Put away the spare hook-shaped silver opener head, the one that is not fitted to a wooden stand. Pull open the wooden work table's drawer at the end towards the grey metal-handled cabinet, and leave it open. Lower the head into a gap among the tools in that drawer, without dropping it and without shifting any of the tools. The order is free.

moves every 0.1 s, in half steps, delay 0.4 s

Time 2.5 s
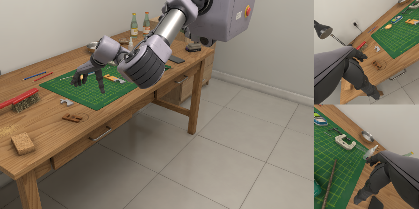C530 R500671731500600500417500556096t515488623i526605624m505606625r484606622l460602603e575629658 L439650534499600502582502443096t515512623i526395625m505394625r484394622l460398603e497591446

L522562514525502525500t500489500i499510500m500511500r501511500l502507502
L521558512522500526500t500489500i499511500m500511500r501511500l502508501
L519556511521496528500t500489500i499511500m500511500r501511500l502509500
L521552512520496530500t500489500i499511500m500511500r501511500l502509500
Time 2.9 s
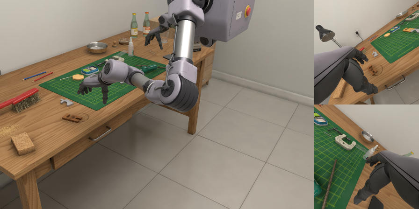C530 R501671731500600500417500556096t515488623i526605624m505606625r484606622l460602603e575629658 L442662537486597521578524442077t515499624i525408626m505407625r485407622l462406607e524612454

L523552513520496530500t500490500i500505500m500505500r501507500l502510500
L522548510518496529500t500497500i499505500m500505500r500505500l501506500
L522546510517494530500t500498500i500504500m500504500r500504500l501505500
L524544511517494530500t500501500i500502500m500501500l501505500
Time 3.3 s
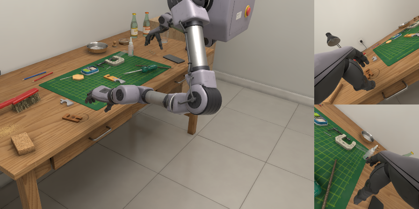C530 R501671731500600500417500556096t515488623i526605624m505606625r484606622l460602603e575629658 L446675541468588536571548449050t515486624i523421626m505421625r486420622l464417609e544623468

L524542511517494530500t500490498i500506498m500502499l501504500
L524538511517494530500t500499500i500501500m500501500l500501500
L524536511517494530500t500498500i500502500m500501500l500501500
L524532511516494529500t501491498i500505499m500503499
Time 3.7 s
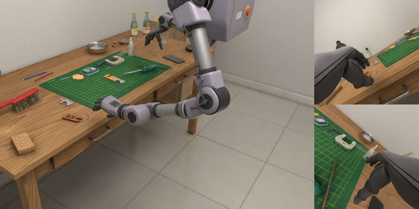C530 R501671731500600500417500556096t515488623i526605624m505606625r484606622l460602603e575629658 L450685543448573545560568458035t515479624i523429626m505429625r487429622l466426609e553629482

L518524508513494526500t500501500i500499500m500501500
L514516508512496520500m500500501
L509510505508496514500m500499501
L505506503505498507500m500499500
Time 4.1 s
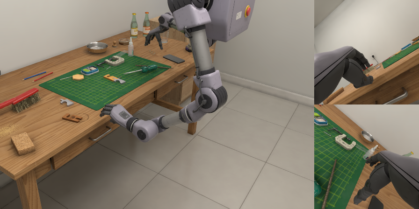C530 R501671731500600500417500556096t515488623i526605624m505606625r484606622l460602603e575629658 L455692546432553550545585471029t515475624i522432625m505430625r487430622l467429609e553634494

L503502499503500504500
hold
L498500499
hold
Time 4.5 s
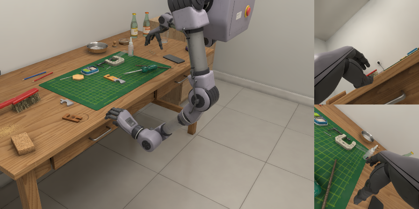C530 R500671731500600500417500556096t515488623i526605624m505606625r484606622l460602603e575629658 L458696547423538551531593479029t515475624i522431625m505431626r487431622l467430609e548638503

hold
R500498500 L500504500
Re501510503 L500512500e502510501
Re503520504 L500520500e503520499
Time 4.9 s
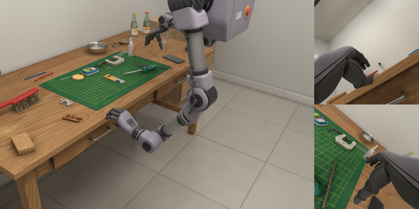C530 R501672731500600500417500556096t515488623i526605624m505606625r484606622l460602603e575629658 L458696547422536552530593481030t515476624i522431625m505431625r487431622l467430609e547639504

Re503526506 L500526500e504528497
Re502528508 L501530498e503532499
Re502532508 L500536500e503536499
Re501534510 L500540500e503540499
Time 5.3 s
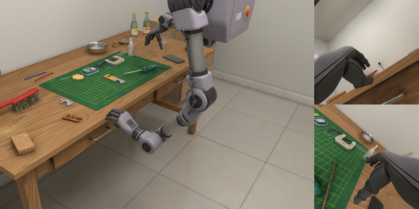C530 R500671732500600500417500556096t515488623i526605624m505606625r484606622l460602603e575630658 L458698547422536552530593480030t515476624i522431625m505431625r487431622l467430609e547640504

Re501534510 L500540500e502540501
Re500532512 L500538500e502540501
Re500530512 L500538500e502538501
R500500500e500528509 L500534500e502534501
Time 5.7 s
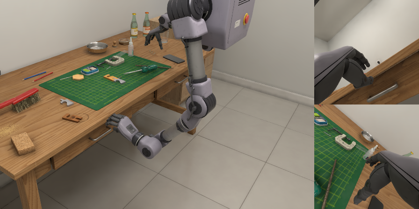C530 R500671731500600500417500555096t515488623i526605624m505606625r484606622l460602603e575638660 L458706547422536552530593480030t515476624i522431625m505431625r487431622l467430609e547649504

Re498522508 L500528500e502528501
Re499516506 L500520500e502520501
R500502500 L500514500e500512500
R500502500
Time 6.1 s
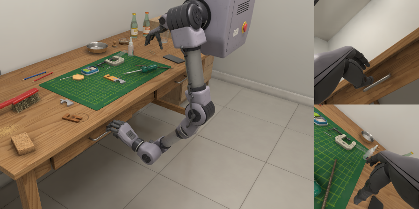C530 R501671732500600500417500556096t515488623i526605624m505606625r484606622l460602603e576643662 L458713547422536552530593480030t515476624i522431625m505431625r487431622l467430609e547655504

hold
hold
hold
L483508509
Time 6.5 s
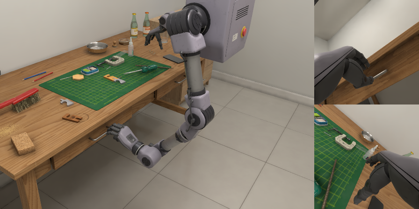C530 R501671731500600500417500555096t515488623i526605624m505606625r484606622l460602603e575646663 L458717547422536552530593480030t515476624i522431625m505431625r487431622l467430609e547659504

L467518518
L452524528
L450526529
L461520522
L476512514
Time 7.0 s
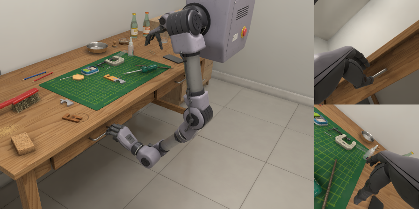C530 R501672731500600500417500555096t515488623i526605624m505606625r484606622l460602603e575646663 L456718548422536552530593480030t515476624i522431625m505431625r487431622l467430609e546660505

L490506506
hold
hold
L500502500t500499500i500502500m500501500r500502500l500502500
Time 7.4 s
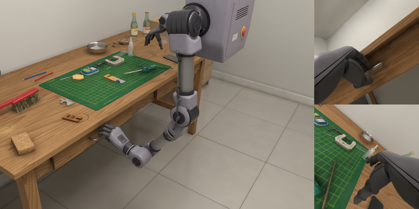C530 R500671732500600500417500555096t515488623i526605624m505606625r484606622l460602603e575647663 L447722553422535552530594481030t515476624i522431625m505431625r487431622l467430609e534663512

L499502502t500496500i500505500m500505500r500505500l501505500
L496502503
L496502503t500496500i500505500m500505500r500505500l501505500
Lt500497500i500505500m500505500r500505500l501505500
L497502501t500497500i500505500m500505500r500505500l501505500
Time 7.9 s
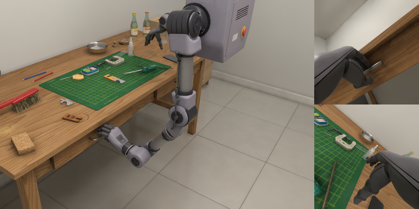C530 R501671731500600500417500555096t515488623i526605624m505606625r484606622l460602603e575647663 L446723554422536552530593480030t515476624i522431625m505431625r487431622l467430609e532663513

L496502503t500497500i500505500m500505500r500505500l501505500
Lt500497500i500505500m500505500r500505500l501505500
L496500503t500496500i500505500m500505500r500505500l501505500
Lt500496500i499505500m500505500r500506500l500501500
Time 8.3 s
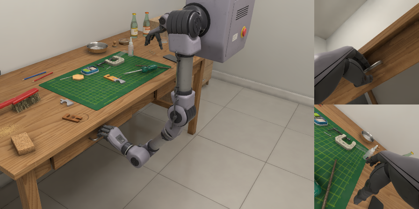C530 R500671731500600500417500555096t515488623i526605624m505606625r484606622l460602603e575646663 L445723554422536552530593480019t515471624i522437625m505437625r488437622l469437609e531663514

Lt500496500i499506500m500505500r501506500l500499500
L503502499t500496500m500505500r500501499
L505502498t500496500i500501499
L510502494t500496500r500499499
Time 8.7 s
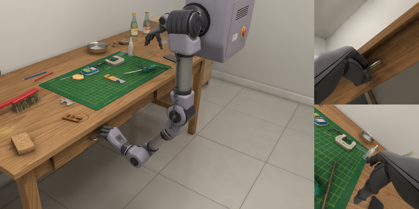C530 R500671731500600500417500555096t515488623i526605624m505606625r484606622l460602603e575646663 L445723555422536552530593480009t515468624i521443626m505443625r488443622l470442609e530663515

L517502489t500496500
L526502482t500496500
L537502475t500499500m500503499l500501500
L547504469t502484493i499512495m500510495r500505498l500502500
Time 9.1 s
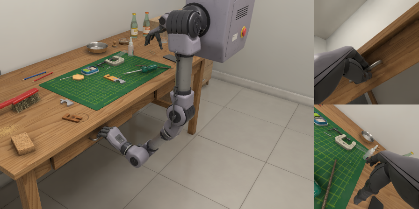C530 R500671732500600500417500555096t515488623i526605624m505606625r484606622l460602603e575646663 L445723555422536552530593480001t515463624i521446626m505449626r489445622l469441610e530663515

L557504463t504468484i498521491m500515492r501508497l500503499
L562504459t506459474i498527486m500518489r501509496l500503499
L566504455i498526487r501509496l500503499
L570502452l500501500
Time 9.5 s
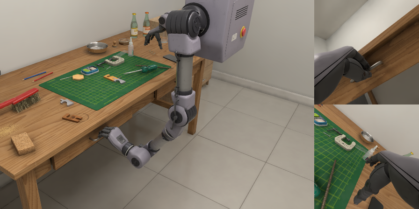C530 R500671732500600500417500555096t515488623i526605624m505606625r484606622l460602603e575646663 L448723553422535552529594480002t515461625i521443626m505445628r488442623l470441610e535663512

L574500449t508463477m500514492l500501500
L577500447l500501500
L581500444
L584500444
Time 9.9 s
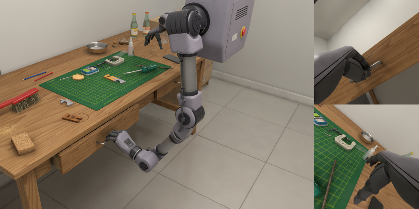C530 R500671732500600500417500555096t515488623i526605624m505606625r484606622l460602603e575647663 L457723547422536552530593480000t514457623i521446625m505449626r488444622l470444609e540662508

L585500442
L585500442
L584500444
L584500444i498523488l499502499
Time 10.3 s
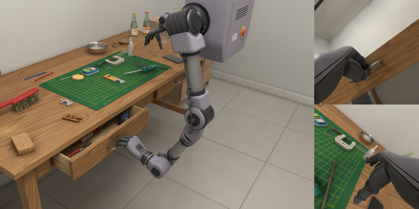C530 R500671732500600500417500555096t515488623i526605624m505606625r484606622l460602603e575646663 L470723538422536551530593480000t514457623i521446625m505450626r488444622l470443609e549659502

L583500445
L580500446
L576500450l499501500
L573500451
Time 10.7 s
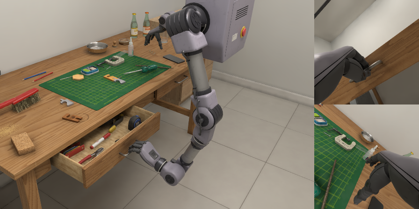C530 R500671732500600500417500555096t515488623i526605624m505606625r484606622l460602603e575646663 L485723528422536551529593480000t514457623i521447625m505450626r488444622l470443609e555656498

L568498455
L564498460
L557498463
L552498467
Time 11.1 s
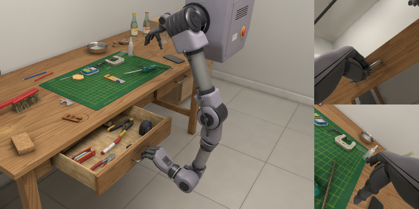C530 R500671732500600500417500555096t515488623i526605624m505606625r484606622l460602603e575646663 L499723519422535552529593480000t514457623i521447625m505450625r488444622l470443608e559654496

L545498472
L539498476
L530498483
L523498488t509463477l499502500
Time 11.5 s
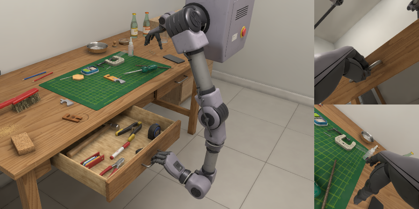C530 R500671732500600500417500555096t515488623i526605624m505606625r484606622l460602603e575647663 L510723512422536551529593480000t514457623i521447625m505450625r488445622l470443609e559653496

Ll499502500
Ll499502500
Lm500512493l499503499
Ll499503499
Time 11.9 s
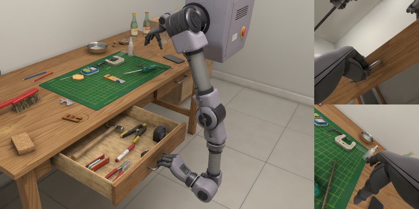C530 R500671732500600500417500555096t515488623i526605624m505606625r484606622l460602603e575647663 L515724508422535551529593480000t514457623i521447625m505450625r488445622l470442609e557655497

Lt506471484i499517492m500509495r500505498l499502499
L512498495t502490496i499506498m500503498r500502499l500501500
L509498496t500501500i500499500m500499500r500499500l500499500
L508500498
L505500498r500499500l500499500
L502500501t500500499i500500499m500500499l500499500
L503498499t500503500i500498499m500498499r500497499l499497500
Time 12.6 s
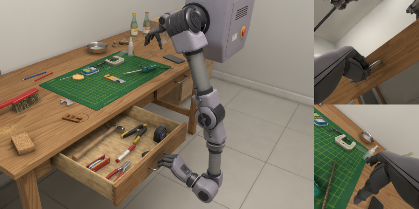C530 R500671732500600500417500555096t515488623i526605624m505606625r484606622l460602603e575647663 L516723508422535552529594480000t515457623i521446625m505450625r488445622l470442608e557655498

L513494493t500508501i501493500m500491500r499494499l499495500
L524488486t501514501i501488500m500487499r499491500l498490501
L523472488t500514501i501488501m500485499r499490500l498489501
L514456496t500513501i501489501m500483498r499489500l498488500
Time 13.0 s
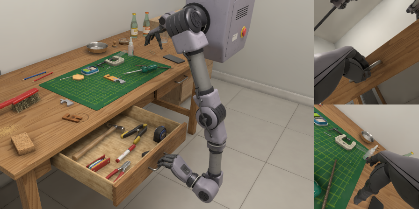C530 R500671731500600500417500555096t515488623i526605624m505606625r484606622l460602603e575646663 L516724508422536552530593480000t515459623i521444625m505448626r488443622l469441609e557655497

L507446504t500511500i501490500m500488500r499489500l498489500
L499434513t500511500i501490500m500491501r499489500l498491500
L492414523t500510500i501491500m500494501r499490500l498492500
L477408533497498498500r499494500l499495500
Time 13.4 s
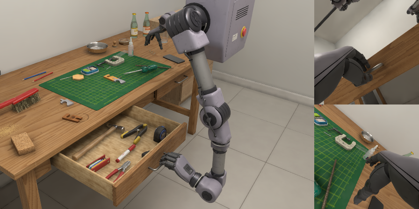C530 R500671732500600500417500555096t515488623i526605624m505606625r484606622l460602603e575647663 L519721506422536552530593480022t515471624i522433625m505435625r488434621l467431610e562651494

L460420539491498491500t500503500i500498500r500498500
L439440548487500482500l500501500
L427462553484500475500
L419474556482498471500
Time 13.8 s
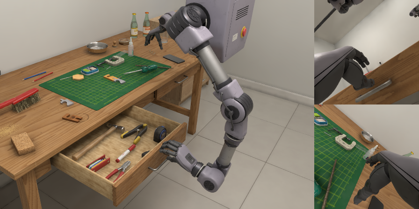C530 R500671731500600500417500555096t515488623i526605624m505606625r484606622l460602603e575646663 L519707509423536552530593480048t515485624i523421625m505421625r486420621l465419610e578636485

L413480557481498469500
L415482558481500469500
L414482560480500470500
L411482561478498470500
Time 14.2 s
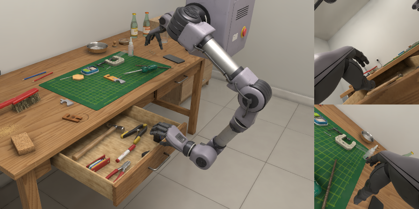C530 R501672731500600500417500555096t515488623i526605624m505606625r484606622l460602603e575647663 L506694520429553547544585471053t515487624i524419625m505419625r486418621l465418610e589621480

L411482561479496468500
L410484560479496468500
L412484556481496469500
L412484552482494471500
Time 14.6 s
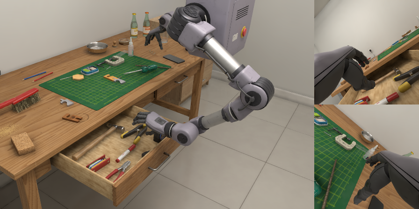C530 R501672731500600500417500555096t515488623i526605624m505606625r484606622l460602603e575647663 L491691530441571539559571461053t515487624i524419625m505419625r486418621l465418610e589622480

L413486554485494473500
L410488555489488475500
L410490551493478480500
L409494548495470484500
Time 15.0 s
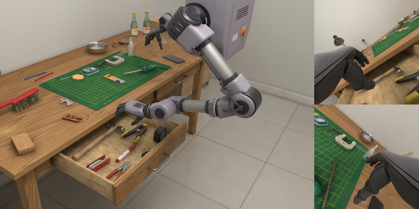C530 R501671731500600500417500556096t515488623i526605624m505606625r484606622l460602603e575647663 L473689541459587526575549454053t515487624i524419625m505419625r486418621l465418610e581635488

L410494546496466486500
L410494546496466486500
L408494547496466486500
L408494547494466485500
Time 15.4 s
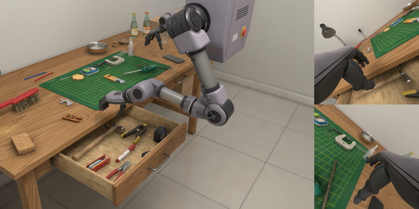C530 R500671731500600500417500556096t515488623i526605624m505606625r484606622l460602603e575647663 L454686552473595516586531459053t515487624i524419625m505419625r486418621l465418610e562654504

L408492547494466485500
L409494548496466486500
L413494545496466486500
L423498540498466487500
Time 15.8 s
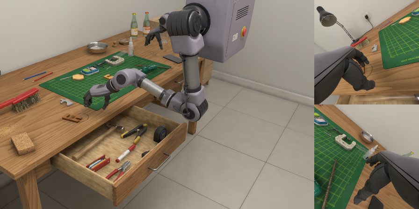C530 R501671731500600500417500556096t515488623i526605624m505606625r484606622l460602603e575647663 L435685561481598508596520481053t515487624i524419625m505419625r486418621l465418610e541662524

L435500535498466492500
L447506530498464495500
L459510528500464496500
L469514524502464497500
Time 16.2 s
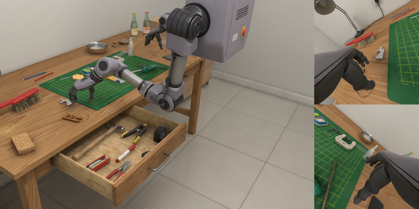C530 R500671731500600500417500556096t515488623i526605624m505606625r484606622l460602603e575647663 L417684571491600501599509505053t515487624i524419625m505419625r486418621l465418610e517661540

L475516520501464498500
L476516519501462498500
L478516520501464498500
L475516520501462498500
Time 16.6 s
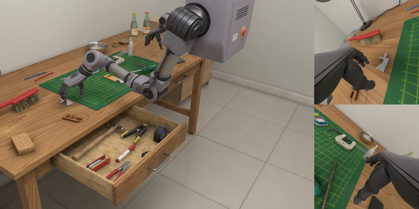C530 R500671731500600500417500555096t515488623i526605624m505606625r484606622l460602603e575647663 L405685577496600499595504530053t515487624i524419625m505419625r486418621l465418610e502655549

L475516520501462498500
L477512517501466498500
L482510513501474498500
L487508511501480498500
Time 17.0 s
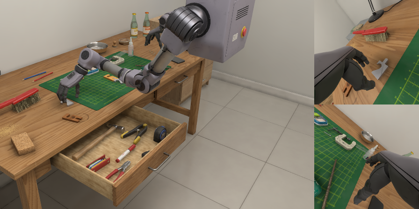C530 R501671731500600500417500555096t515488623i526605624m505606625r484606622l460602603e575647663 L400688581498600499584502555053t515487624i524419625m505419625r486418621l465418610e493649556

L492506507502486501500
L495504504502492501500
hold
hold
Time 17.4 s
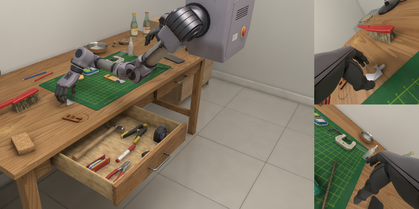C530 R500671731500600500417500555096t515488623i526605624m505606625r484606622l460602603e575647663 L395691584500600499568501573053t515487624i524419625m505419625r486418621l465418610e484640562

L500500500500500500500
hold
L499502502
L496504503
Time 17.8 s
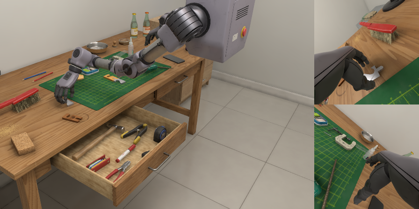C530 R501671731500600500417500555096t515488623i526605624m505606625r484606622l460602603e575647663 L394692585500600500563500578053t515487624i524419625m505419625r486418621l465418610e481636564

L496508503
L496510503
L496510503
L496508503
L498508503
L499510502
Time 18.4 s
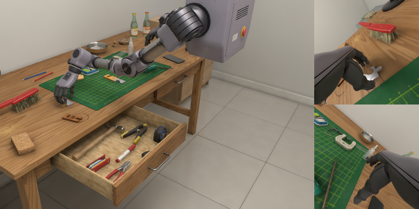C530 R500671731500600500417500555096t515488623i526605624m505606625r484606622l460602603e575647663 L393693586500600500563500578053t515487624i524419625m505419625r486418621l465418610e480636564

L500512500
L500510500
L500510500
L500510500
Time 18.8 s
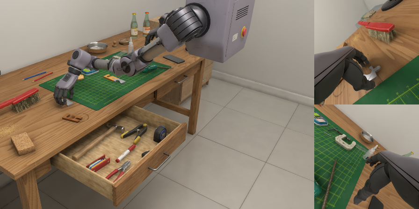C530 R500671731500600500417500555096t515488623i526605624m505606625r484606622l460602603e575647663 L393695586500600500563500578053t515487624i524419625m505419625r486418621l465418610e479634565

L500510500
L502500501
hold
Lm500499500
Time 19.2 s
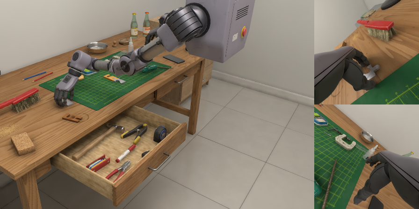C530 R501671731500600500417500555096t515488623i526605624m505606625r484606622l460602603e575647663 L393697586500600500563500578053t515487624i524419625m505419625r486418621l465418610e478634565

hold
Lt501501500
hold
Lt500498500i500502500m500502500r500502500l500502500
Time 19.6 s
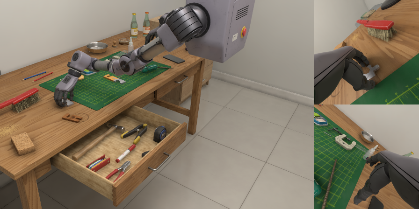C530 R501672731500600500417500555096t515488623i526605624m505606625r484606622l460602603e575647663 L393698586500600500563500578053t515487624i524419625m505419625r486418621l465418610e478634565

Lt500495500i500505500m500505500r500505500l501504500
Ll501504500
Lt500496500i500505500m500505500r500505500l501504500
Lt500496500i500505500m500505500r500505500l501504500
Li500505500m500505500r500505500l501504500
Lt500496500i500505500m500505500r500505500l501504500
Lt500501500i500501500m500505500r500504500l501504500
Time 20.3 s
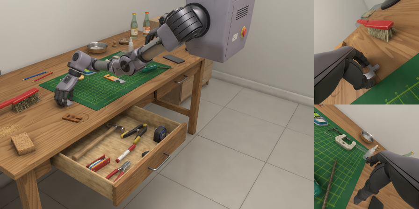C530 R500671731500600500417500555096t515488623i526605624m505606625r484606622l460602603e575647663 L393698586500600500563500578045t515483624i523423625m505423625r486422621l465422610e478634565

Lm500505500r500504500l501504500
Lm500505500r500504500l501505500
Lm500505500r500504500l501505500
Lm500505500r500504500l501505500
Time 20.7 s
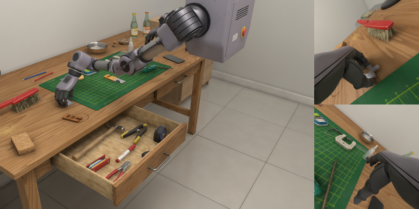C530 R500671731500600500417500555096t515488623i526605624m505606625r484606622l460602603e575646663 L393697586500600500563500578038t515481625i523427626m505429625r487429621l466427610e478634565

Lm500505500r500504500l501505500
Lm500505500r500504500l501505500
Lm500505500r500504500l501506500
Lm500505500r500504500l501506500
